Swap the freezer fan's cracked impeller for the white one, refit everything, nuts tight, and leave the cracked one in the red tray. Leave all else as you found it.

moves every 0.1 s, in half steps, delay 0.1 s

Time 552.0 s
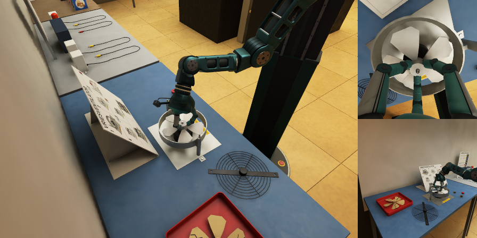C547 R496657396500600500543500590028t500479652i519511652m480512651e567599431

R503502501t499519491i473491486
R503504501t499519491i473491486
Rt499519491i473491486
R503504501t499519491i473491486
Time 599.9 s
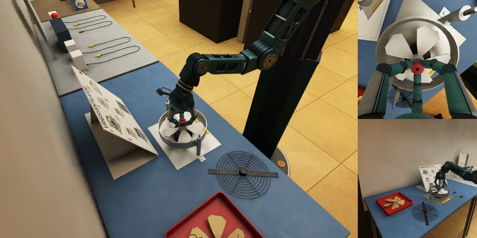C547 R496653396500600500580500560026t500478652i518511652m481511653e571601430

R500500500499384498500t500497500i502501500m498501500
R498500501499384498500t500497500i503502500m497502500
R497500499500382500500
R499500498500382500500t500504500i496498500m505497499
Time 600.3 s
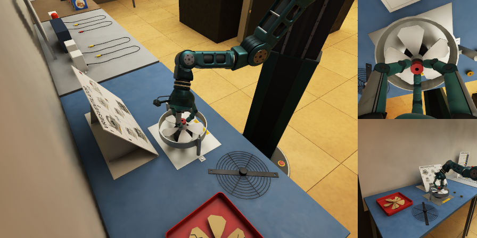C547 R496653397500600501516499599031t500475652i520512652m480512653e562597431

R500498500499382498500t500504500i496498500m505497499
R502498499499408498500t500504500m505497500
R500498500499452498500t500499500i496497500m499500500
R499500498500510500500t500503499i495497498m505497498
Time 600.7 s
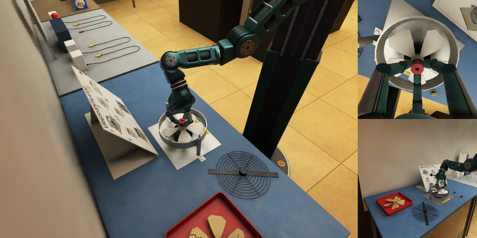C547 R496653396500600500442499581027t500478652i519511653m482511653e549586427

R500500500500566500500t500507497i490494495m510494495
R503500501500604500500t500506498i493496496m509495496
R503500501500616500500t500506498i493496496m510494495
R502500499500618500500t500507498i491495496m511494495
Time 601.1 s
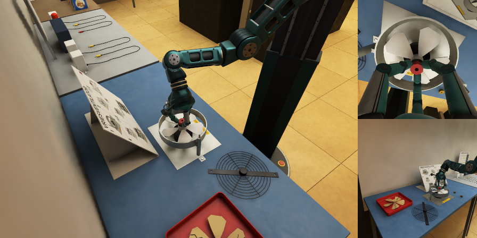C547 R496653397500600501472499596024t500478652i516509652m482510653e555591429

R502500499500618500500t500508497i490494495m512493494
R502500499499618503500t500509496i488493494m513492493
R502500499501618502500t500510496m514492493
R499498498499594503500t500505498i494497497m507496497
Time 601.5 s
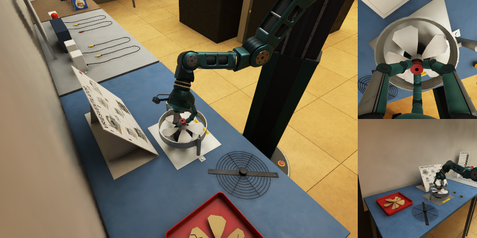C547 R496653397501600500552499585024t500479652i516509652m482510652e567600431

R499498498502550504500t500500501i501500500m500500501
R499498498501492502500t500499500m499501500
R500500500503434501500t500498500i501501500m499501500
R498500501500398500500t500498499i501501499m498501499
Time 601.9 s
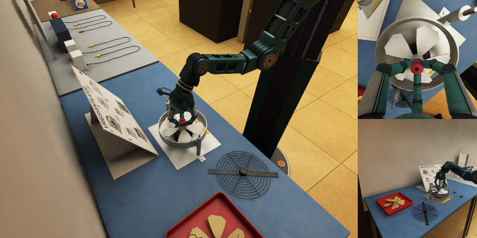C547 R496653396500600500580500560026t500478653i518510652m481511653e571601430

R497500499500384500500t500497500i502501500m497502500
R497500499500382500500t500496500i503502500m496502500
R498500501500382500500t500497500i504502500
R498498501499382498500t500504500i496498500m504497500
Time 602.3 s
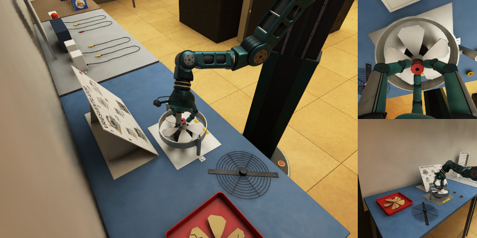C547 R496653396500600501516499599032t500474652i520512652m479512653e562597431

R498498501499384498500t500505500i496498500m505497500
R500498500499408498500
R501500497499450498500t500505500i496498500m505497500
Ri500500499m501500499
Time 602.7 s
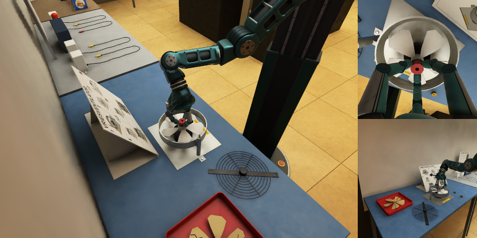C547 R496653397500600500442500581027t500477652i518511653m481511653e549586427

R500500500500498500500t500502500i500500499
Rt500503498i494497497m507496496
R500500500t500507496i488493495m513493494
Rt500510495i484491493m516491492
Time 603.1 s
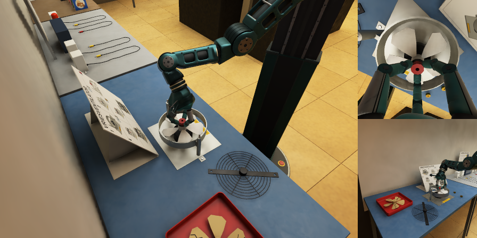C547 R496653396500600500436500577026t500479653i519511652m481511653e547584427

hold
R500498500500526500500i486492493m515492493
R500500500500570500500t500508497i489494495m513493495
R500500500501602502500t500507498i491495496m510494496
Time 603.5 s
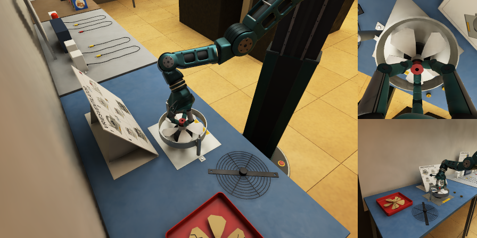C547 R496653396500600500441500581023t500480652i517510652m483510652e548586427

R502498499501616502500t500507497i490495496m511494495
R500500500498618501500t500509496i489494495m513493494
R500500500498618501500t500510496i487493494m514492493
R500500500501618502500t500510495i486492493m515492492
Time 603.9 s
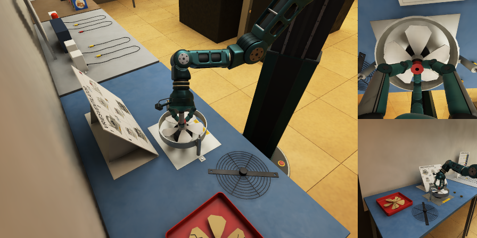C547 R496653396500600501514499599024t500479652i517510652m483510653e562596431

R500500500501616502500i487493493
R499498498499592503500t500505498i493496497m508496497
R499498498499550503500t500500501i500500501m500500501
R500500500500492500500t500499500i501500500m499501500
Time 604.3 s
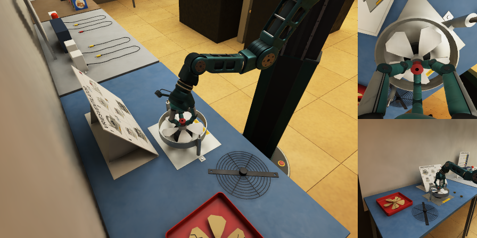C547 R496653396500600500579500561023t500479652i517510652m483510653e571601430

R500500500502434499500t500498500i501501500m499501500
R500502500501396497500t500498499i501501499m498501499
R500500500499382498500t500498499i502501499
R500500500497382499500t500495500i505503500m495503500
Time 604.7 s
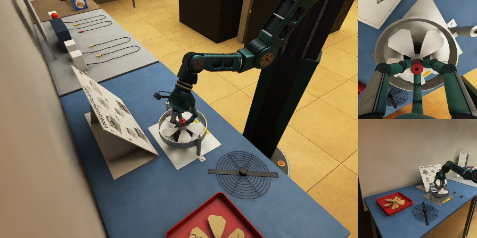C547 R496653396500600501555499584028t500476652i519511653m481511653e568600430

R500500500497382499500m496502500
R500500500499382498500t500503501i496498501m505497500
R497498499500384500500t500504500i495497500m505497500
R499498498499408498500t500505500
